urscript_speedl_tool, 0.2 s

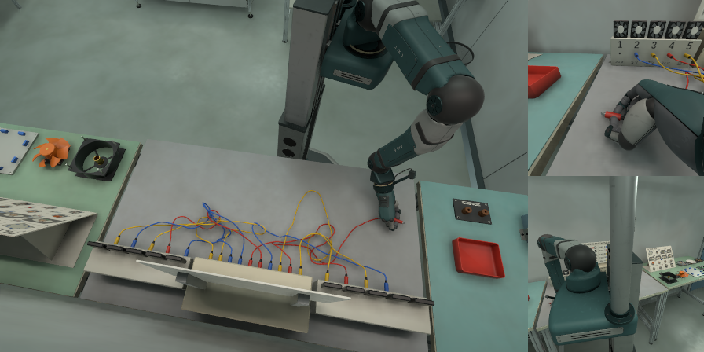R 458 946 281, 58 77 -27, -42 0 -91, 1, tips 18 34 106, 19 56 107, 7 44 66. Base. Camera 943, -1 90 44, 100 1 0

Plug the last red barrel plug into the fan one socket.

speedl(in_tool([0.027, 0.008, -0.031, 0.00, 0.00, 0.00]), a=5)
rq_move(255)
set_thumb([0.003, 0.030, -0.020])
set_index([0.008, -0.028, -0.020])
set_middle([0.000, 0.002, -0.011])
set_base([0.000, 0.000, 0.00])
